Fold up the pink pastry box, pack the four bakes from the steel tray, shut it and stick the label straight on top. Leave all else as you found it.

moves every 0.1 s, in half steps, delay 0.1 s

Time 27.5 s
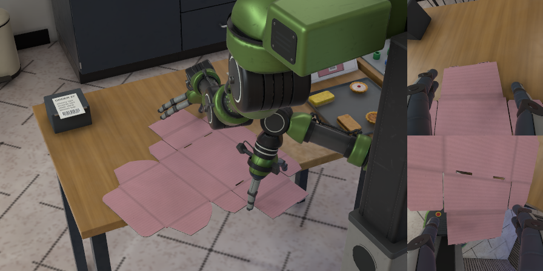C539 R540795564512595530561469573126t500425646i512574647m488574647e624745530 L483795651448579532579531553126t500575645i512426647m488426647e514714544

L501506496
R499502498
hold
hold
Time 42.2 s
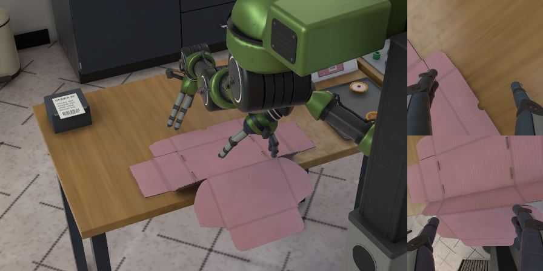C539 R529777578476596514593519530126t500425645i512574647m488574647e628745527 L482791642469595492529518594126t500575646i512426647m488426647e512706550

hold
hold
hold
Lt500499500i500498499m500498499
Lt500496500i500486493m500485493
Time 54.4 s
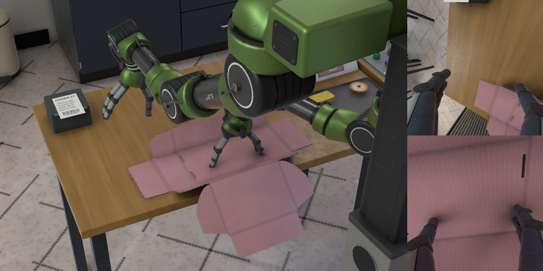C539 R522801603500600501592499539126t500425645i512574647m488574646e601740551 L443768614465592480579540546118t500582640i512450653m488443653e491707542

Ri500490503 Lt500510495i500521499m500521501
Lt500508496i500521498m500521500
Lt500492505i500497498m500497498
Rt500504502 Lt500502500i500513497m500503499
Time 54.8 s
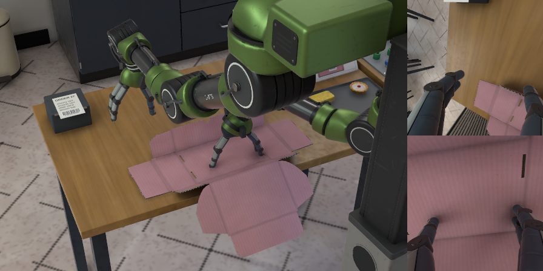C539 R522801603500600501592499539126t500425645i512574647m488574647e601739551 L443768614465592480579540546104t500592635i512474652m488467655e491707542

Rm500494502 Lt500509494i500520495m500520497
Ri500491503 Li500520495m500521497
Li500518494m500520496
Li500511495m500514496
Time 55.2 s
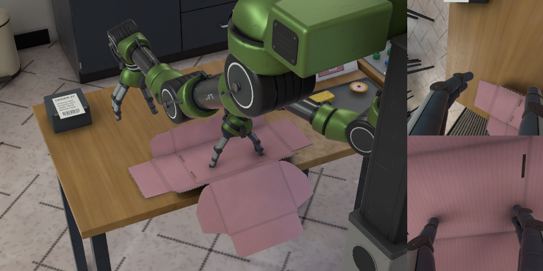C539 R522801603500600501592499539126t500425645i512574646m488574647e601739551 L443768614465592480579540546095t500598632i512490648m488481652e491707542

Li500509494m500512495
Li500506495m500510495
Li500505495m500507496
Li500505495m500506496
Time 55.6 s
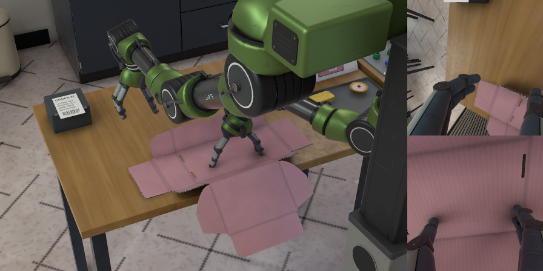C539 R522801603500600501592500539126t500425645i512574646m488574647e601739551 L443768614465592480579540546084t500600630i512501641m488495646e491707542

Rm500493502 Li500504495m500505495
Lm500505496
Lm500504496
Lm500504495
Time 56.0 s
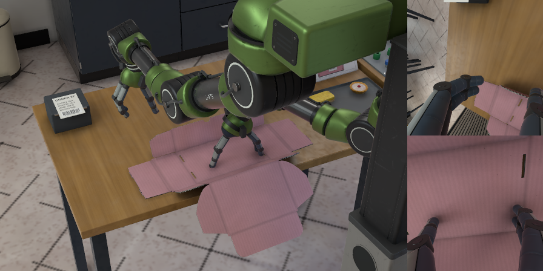C539 R522801603500600501592500539126t500425645i512574646m488574646e601740551 L443768614465592480579540546079t500600630i512506636m488501641e491707542

L500504500
Rm500493503 L499516498m500502496
L499530496
Ri500491504 L498546494
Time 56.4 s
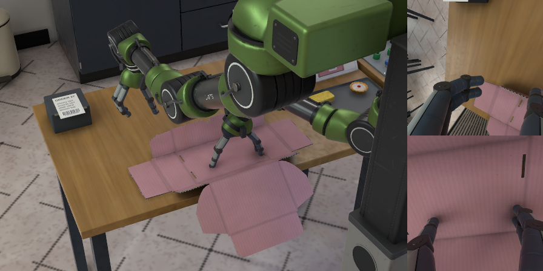C539 R522801603500600501592500539126t500425645i512574646m488574646e601740551 L443769614465592480579540546077t500600630i512506636m488505636e491707542

L500556492500498500500
L503568489
L505576482
Rt500504502 L512582468
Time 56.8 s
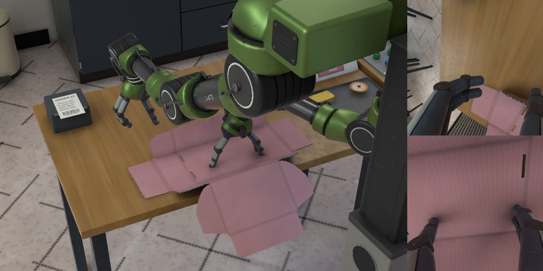C539 R522801603500600501592500539126t500425646i512574647m488574646e601740551 L444781612465591479579540547077t500600630i512506636m488505636e491707541

L514580454
Rm500493503 L513556442
L511522435
Ri500491503 L521492434
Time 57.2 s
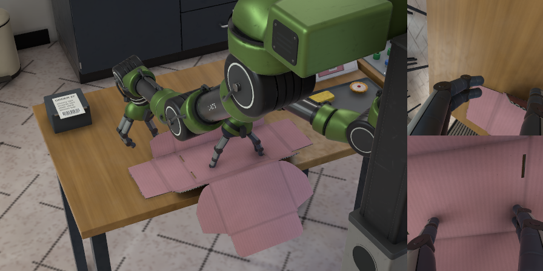C539 R522801603500600501592500539126t500425646i512574647m488574647e601740551 L446791604465592479579540547077t500600630i512506636m488505636e493714536

L536478436
L556476447
L570480460
Rt500504501 L579488486498500501500
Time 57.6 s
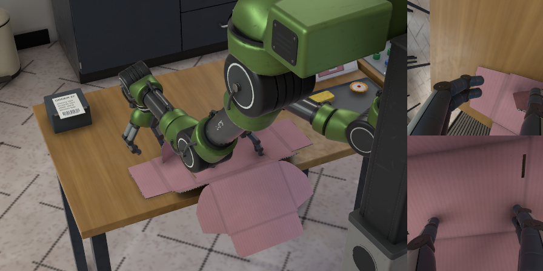C539 R522801603500600501592500539126t500425646i512574647m488574647e601740551 L452788594465592480579540547077t500599631i512506636m488505636e500727524

Ri500490502 L581498515
L575508543t500502498
L562518559t500503497
Ri500491503 L541520559t500504496
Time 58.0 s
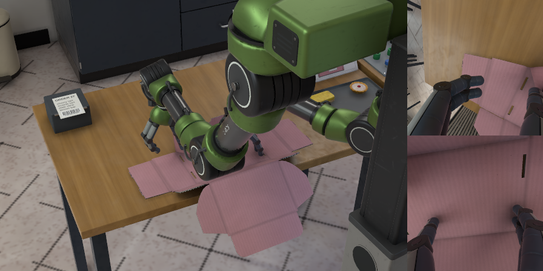C539 R522801603500600501592499539126t500425645i512573646m488574647e601739551 L465787596465591479579541547076t500599631i512506636m488505636e506731521

Rm500492503 L524518547t500504496
L508512529t500502498
L502502514t500496504
L493474512t500492507
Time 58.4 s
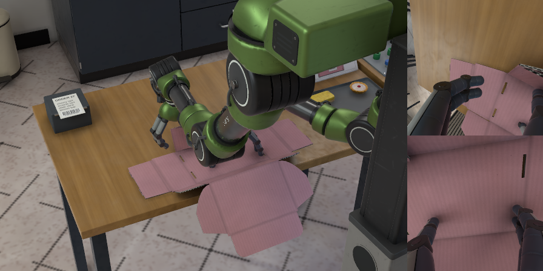C539 R522801603501600501592499539126t500425645i512573646m488574647e601739551 L469790604465591479579541546079t500602628i512506636m488505636e507727528

Rt500504502i500492504 L488444516t500491508
L482416524t500488509
Rm500492502 L481406520502500501500t500493505
L489428476508504506500t500501500
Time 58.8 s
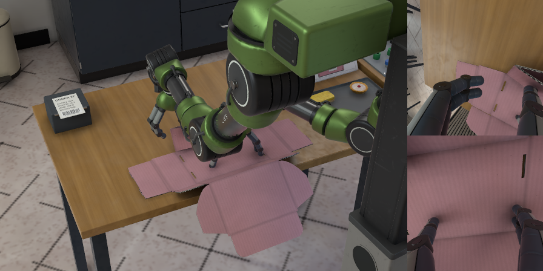C539 R522801603500600501592499539126t500425645i512573647m488574647e601739551 L467780607465591480579541546068t500591637i512506636m488505636e506725530

L503460420515508510500t500512491
Ri500493503 L513488361523512514500t500514489
L518496327530516519500t500508493
L519498310533518520500t500502498
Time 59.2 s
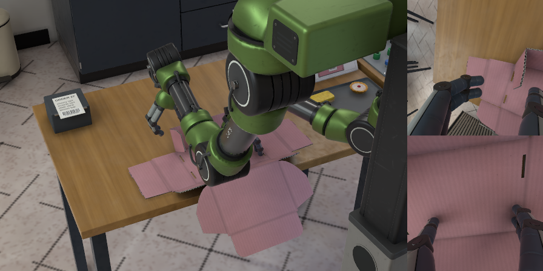C539 R522801603500600501592499539126t500425645i512573647m488573646e601740551 L467773593459591491579540547078t500600630i512506636m488505636e509733518

Ri500493502 L522500303535518521500t500499501
Rm500494503 L522500303533518522500
L524502304533518522500t500499501
L522510334528514519500
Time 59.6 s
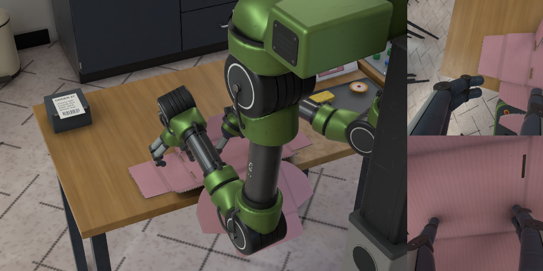C539 R522801603500600501592499539126t500425646i512574647m488573647e601739551 L470772561449585515579540546078t500600630i512506636m488505636e525745480

L521524374521510515500
L514556425511506509500
Ri500494502 L509592464
Rm500494502 L500604500
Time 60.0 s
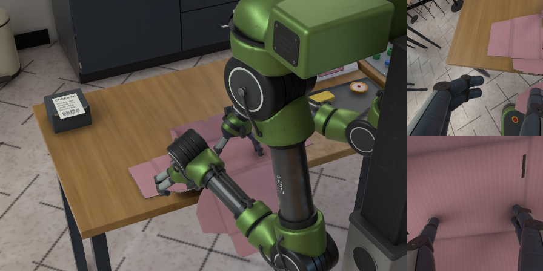C539 R522801603500600501592499539126t500425646i512573647m488573647e601739551 L474777540444578528579540546077t500600630i512506636m488505636e547740454

L491594526
L480564547
Rm500495502 L471538560
Rt500503502 L465508562
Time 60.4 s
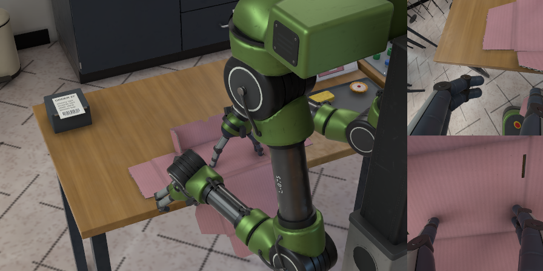C539 R522801603500600501592499539126t500425646i512573647m488574647e601739551 L472792544443577528579541546077t500600630i512506636m488505636e546740454

L468482555
L478462554
Rt500503501 L490452561
Ri500495502 L512458571
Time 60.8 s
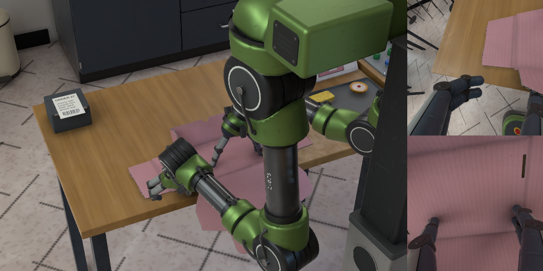C539 R522801603500600501592500539126t500425646i512573647m488574647e601739551 L467789554443577528579541546077t500600630i512506636m488505636e539743462

L532468576
L554484568
L569498553t500502498
L579520530t500507494
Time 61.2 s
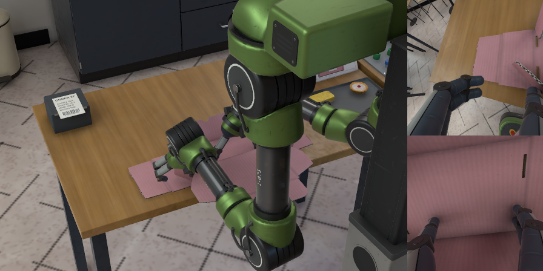C539 R522801603500600501592500539126t500426646i512574647m488574647e601739551 L472784565443577528578542546072t500595634i512506636m488505636e533744468

L582540510t500513488
Rt500502500 L568544498t500520482
L538532494
L513514496t500505494
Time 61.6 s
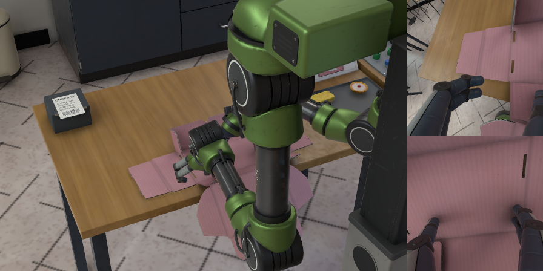C539 R522801603500600501592500539126t500425645i512574647m488574647e601739551 L484789568443577528578541546084t500606624i512506636m488505636e532744464

Rt500502501 L505504496t500496504
L507480481t500487512
L512450461
L516426446t500490509
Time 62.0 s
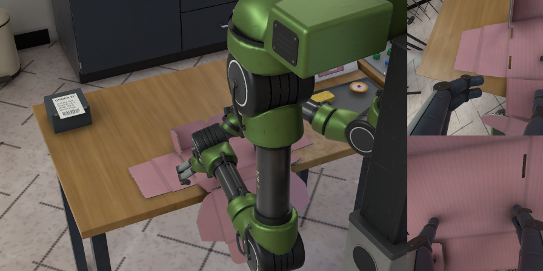C539 R522801603501600501592499539126t500425645i512574647m488574647e601739551 L486789565444578528579540546079t500601629i512506636m488505636e533744462

L518418439t500491507
L514436453t500491507
Lt500498501
Lt500507495
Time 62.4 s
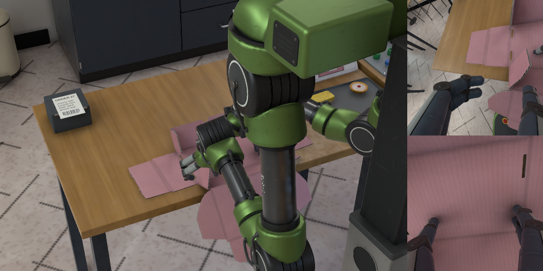C539 R522801603500600501592499539126t500425645i512574647m488574647e601739551 L489776556444578529579541546068t500590638i512506636m488505636e536742454

Lt500509493
Rt500502502 Lt500507494
L501500502
hold
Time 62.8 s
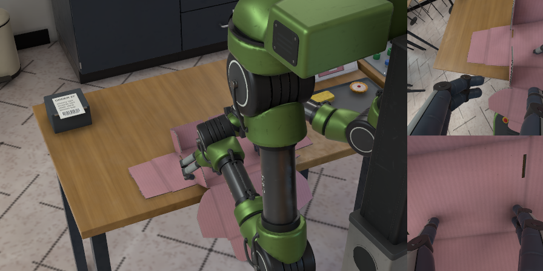C539 R522801603500600501592499539126t500425646i512574647m488574647e601739551 L489776556443577528579541546076t500598631i512506636m488505636e536742453

Lt500501499
hold
R505518496t500502500i500495502 L492494502
R505500496m500495502 L480484503
R507480494 L469474507
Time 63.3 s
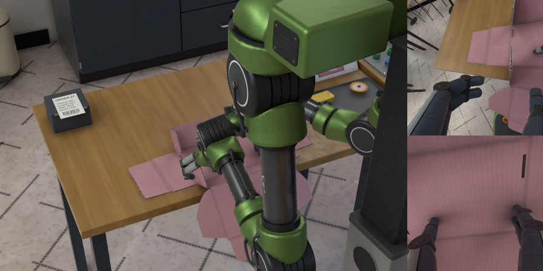C539 R522801603500600501592500539126t500425646i512573647m488573647e601739551 L488775556443577528579541546077t500599630i512506636m488505636e536742453

R506458490 L460468507
R508438462505502509500i500498501m500498501 L455472509499500498500
R517426418510506522500t500499500i500503499m500503499 L448484515501498496500
R525428375515508531500i500504498m500504498 L433506533501498487500
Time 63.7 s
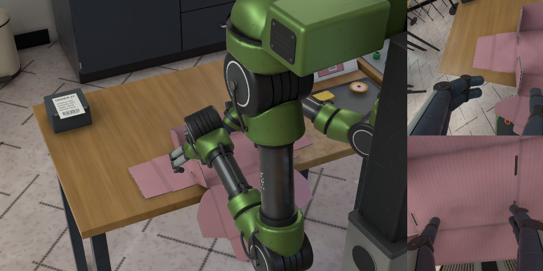C539 R523794600498600501592501539126t500427646i512569649m488570649e603740549 L481770557444578528579540546077t500599630i512506636m488505636e536743458

R529430351517510539500i500504498m500504498 L412530556501496473500
R524448371516508533500 L390552581503496458500
R516472415511504524500 L371570596503494443500
R503502466 L370576601504494439500
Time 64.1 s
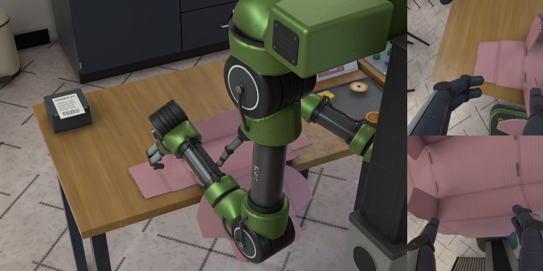C539 R527783578479597512592516535126t500425646i512573647m488574647e623745530 L466776567458586528584526548077t500599630i512506636m488505636e529745475

R494528502 L381576594504494439500
R492542515 L400574580505496445500
R497542511 L422568561507496452500
R502536499501502502500 L447560540510496460500
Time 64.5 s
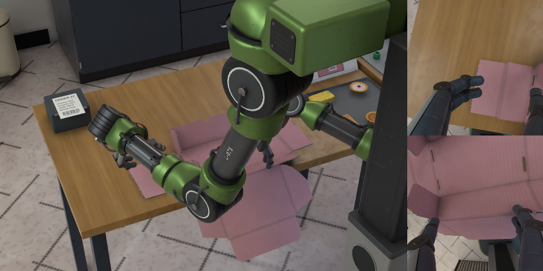C539 R526788577476596513592519535126t500425646i512574647m488574646e627745528 L446790584490595529586494551077t500599630i512506636m488505636e504739498

R506530492 L472552520510498470500
R506524490 L491546507511500478500
R504516493 L502540501508500485500
R503510495 L506532500507500490500
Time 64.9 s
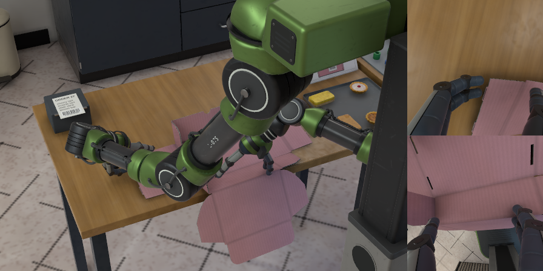C539 R526793577475596513592519534126t500425646i512574647m488574646e628745527 L441799588507594534583476551077t500599630i512506636m488505636e489731507

R503504497 L511520503504500493500
L518512505
L532504512
L542502517
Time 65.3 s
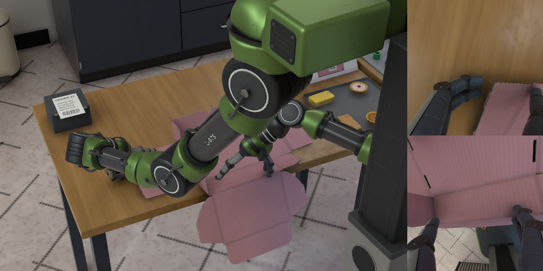C539 R526794576475596513592519534126t500425646i512574647m488574646e628745527 L443803588511592536581471550077t500599630i512506636m488505636e487729508

L542500517
R502498499 L533498514
R502494499 L521498507
R500484500
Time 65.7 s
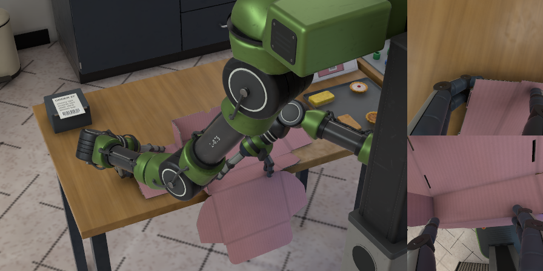C539 R527794576475596513592519534126t500425646i512574647m488574646e629745527 L449803591511593536582471550077t500599630i512506636m488505636e491731507

R500468500
R500452500
R501444502
R501444504
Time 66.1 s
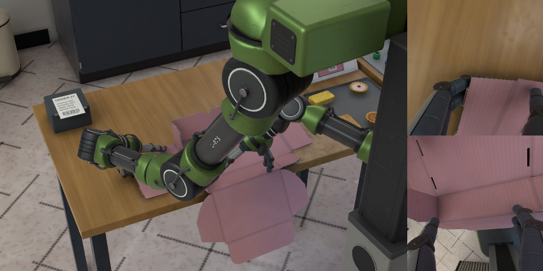C539 R526788576475596513592519534126t500425646i512574647m488574646e628745527 L450803591511593536582471550077t500599630i512506636m488505636e492732507

R500450508
R496466524496498495500
R491494571491492482500
R486522620485488469500
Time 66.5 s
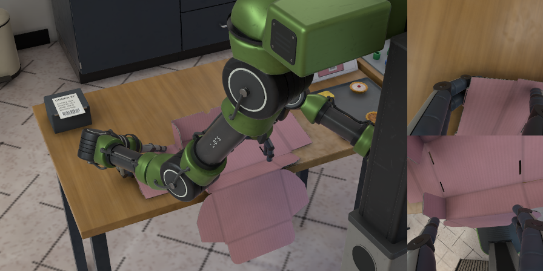C539 R526780579476596512592518535126t500425646i512574647m488574646e626745528 L450803591511592536582471550077t500599630i512506636m488505636e492732507

R484544650482486459500
R486554643483488461500
R490560598489492474500
R496562551
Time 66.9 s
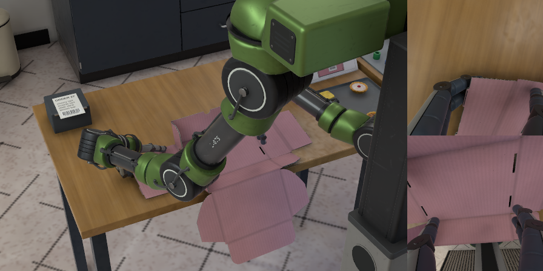C539 R523788602497600501591502540126t500425646i512574647m488574646e606741547 L450803592511593536582471550077t500599630i512506636m488505636e492732507

R500564516
R500564506
R499558504
R499548504
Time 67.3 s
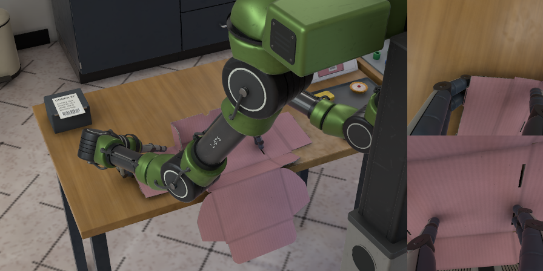C539 R523799607500600500591500541126t500425646i512574646m488574646e600739553 L450803591511592537582471550077t500599630i512506636m488505636e492732507

R499528502
Li500501500
R502524501t500499499i500498501
Rm500498501 Li500502500
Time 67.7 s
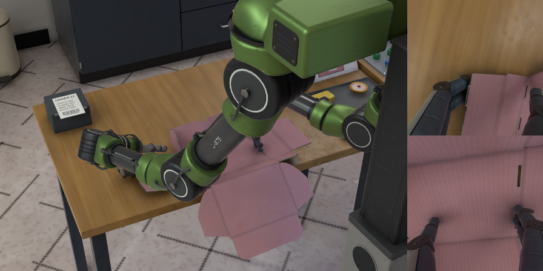C539 R522801607500600500591500541126t500426646i512576646m488576646e599738554 L450802591511592537582471550077t500599630i512505636m488505636e492732507

R504524501
Ri500497502m500497502 Li500503499
Ri500496502 Li500503498
Rm500496502 L501498504
Li500502497
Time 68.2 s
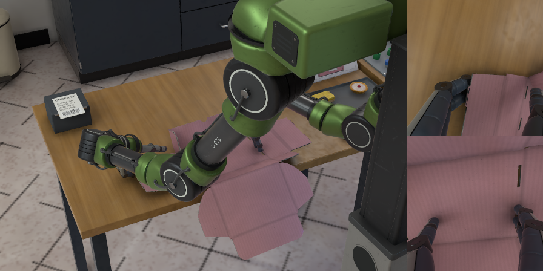C539 R522801607500600500591500541126t500425645i512576646m488575646e599738554 L450803591511592537582471550076t500599630i512506636m488505636e492732508

Ri500496502 Li500501497
Rt500499500i500495502m500496502 Li500499497
Li500498499
Li500497501
Ri500495502m500496502 Li500497504
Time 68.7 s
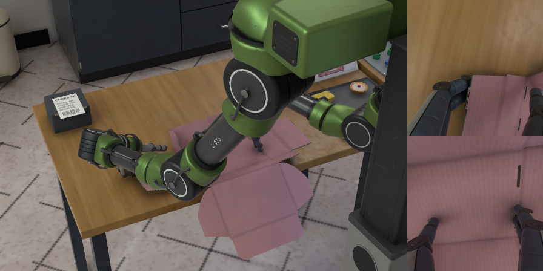C539 R522801607500600500591500541126t500425645i512575646m488575646e599738554 L450802591511592537582471550077t500599630i512506634m488505636e492732508

Rm500496502 L504486501496500501500i500500504
Ri500495502m500495502 L509468502492502500500i500503502
Rt500499500 L516448506490502501500i500505500
L525434508490502503500i500508497
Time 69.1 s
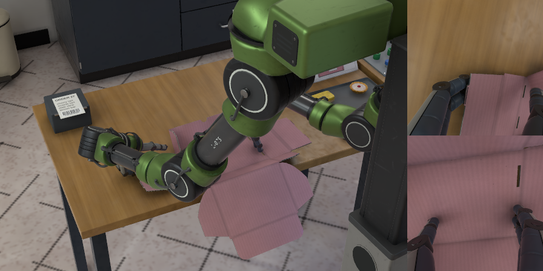C539 R522801607501600500591499541126t500425645i512575646m488575647e599738554 L451800591510593535582472550078t500599630i512503639m488505636e493732507

Rm500495501 L536424511491502505500i500508495
L550416515493502506500i500507493m500501500
Ri500494502 L560418521493500506500i500502495
Rm500495502 L569426522496500507500i500497498
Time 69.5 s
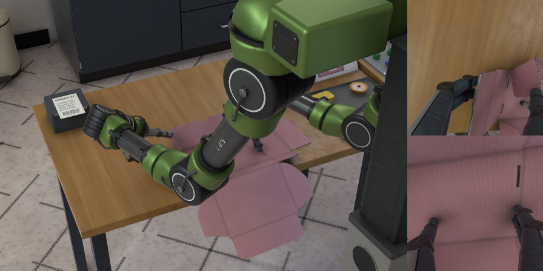C539 R522801607500600500591500541126t500425645i512575646m488574646e599738554 L456788593509595530583477551075t500599630i512509636m488505636e497734506

L574440525496500507500i500493500
L578450526496500507500i500491501
L584464533495500505500i500492503
Rm500495502 L589476537495500505500i500499502
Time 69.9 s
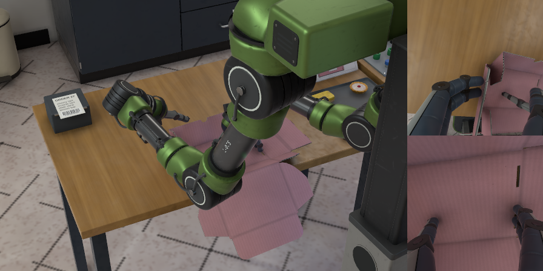C539 R522801607500600500591500541126t500424645i512574646m488574646e599738554 L468777596504596527584482552078t500599630i512504634m488505636e504737506

Rt500500501 L581486537495500505500i500503501m500502499
L563492532i500505500
Rt500501500 L539496520499500502500i500504500m500503498
L515500510m500504498
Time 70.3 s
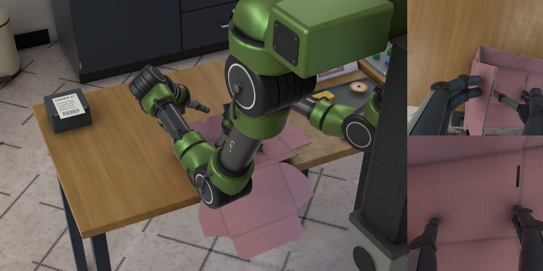C539 R522801607500600500591500541126t500424646i512574646m488574646e599738554 L482773602500597525584487552078t500599630i512503636m488505637e509738507

Rm500495502 L481504493m500504497
L450508479501500496500m500504497
Rt500501500 L421512464502500493500
Rm500495503 L403516459504500493500m500499500
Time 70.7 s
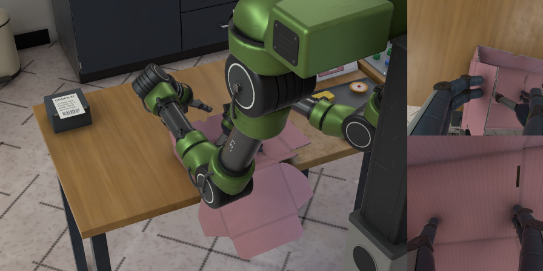C539 R522801607500600500591499541126t500424645i512574646m488574646e599738554 L481773602500597525584487552076t500599630i512505636m488508634e509738507

Ri500494503 L398526456504500493500m500496503
L399538458504500493500m500493505
L412544460505500495500m500496503
Rm500494502 L429542468503500495500m500499500
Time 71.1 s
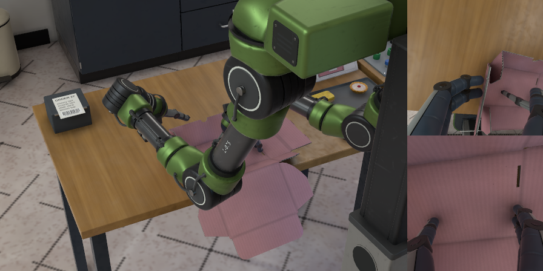C539 R522801607501600500591499541126t500425645i512575647m488575647e599738554 L464777594505596527584481552077t500599630i512505636m488505636e502736505

Rt500501501i500493502 L450510479m500502499
L472470489m500502499
L486434496
L494416500
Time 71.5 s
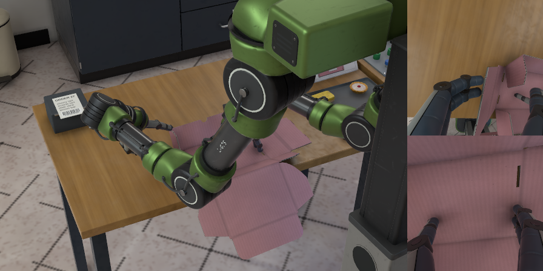C539 R522801607501600500591499541126t500425645i512574647m488574647e599738554 L454780589507595529583478551077t500599630i512505636m488505636e497735505

Rm500494502 L496432501
L498460501500500500500
hold
hold
